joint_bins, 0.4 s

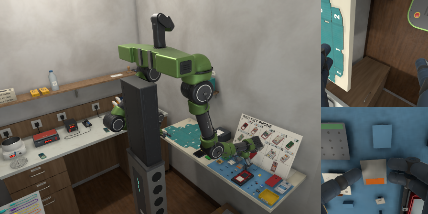R joints 9 10 72 40 -93 75, 506 -212 906, -1 3 -100, 8 -100 -3, 36, tips 0 -27 130, 12 26 131, -12 26 131. L joints 8 -56 137 0 -94 0, 160 232 1010, 45 6 -89, -88 -13 -45, 126, tips 0 75 145, 12 -74 147, -12 -74 147. Torso joints 831. Base. Camera -585 -946 1931, 49 77 -41, 83 -55 -6

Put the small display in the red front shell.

128 129 126 128 129 127 73 128 128 128 128 128 128 128 128 128 128 128 128 128 128 128 255 128 128 128 128 128 128 128 128 128 128 128 128 128
